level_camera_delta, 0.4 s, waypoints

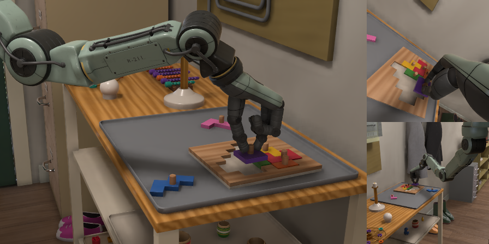R 143 405 992, 0 100 0, 95 0 32, 2, tips 19 40 148, 21 70 150, 8 53 87, -13 48 77. Camera 478, 0 34 94, 100 -1 0

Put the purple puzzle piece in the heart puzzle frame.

R498514498500500500498t500502500i500498500m500500500r500500500
